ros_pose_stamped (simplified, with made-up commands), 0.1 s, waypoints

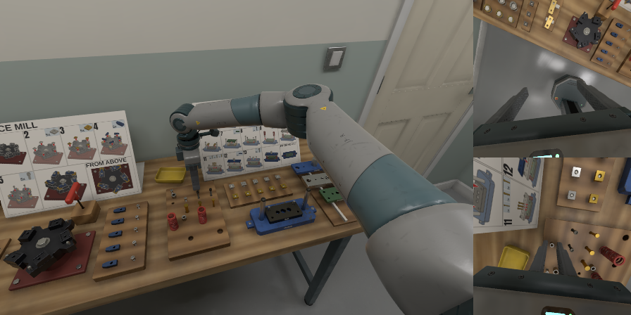R 714 -122 865, 0 0 -100, -99 13 0, 24. L 391 402 1125, -1 0 -100, 41 -91 0, 128. Base. Camera 135 -33 1417, 73 -31 -61, -39 -92 0
right_pose: {position: {x: 0.7141, y: -0.1220, z: 0.8654}, orientation: {x: 0.659, y: -0.752, z: -0.001, w: 0.002}}
right_gripper: {position: 0.0237}
left_pose: {position: {x: 0.3912, y: 0.4024, z: 1.1248}, orientation: {x: 0.978, y: 0.209, z: -0.003, w: 0.001}}
left_gripper: {position: 0.1280}
base: {forward: 0.0000, left: 0.0000, turn_left: 0.000}

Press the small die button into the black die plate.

right_pose: {position: {x: 0.7139, y: -0.1218, z: 0.8600}, orientation: {x: 0.659, y: -0.753, z: -0.002, w: -0.002}}
left_pose: {position: {x: 0.3911, y: 0.4025, z: 1.1248}, orientation: {x: 0.978, y: 0.209, z: -0.003, w: 0.001}}
base: {forward: -0.0002, left: -0.0004, turn_left: 0.000}
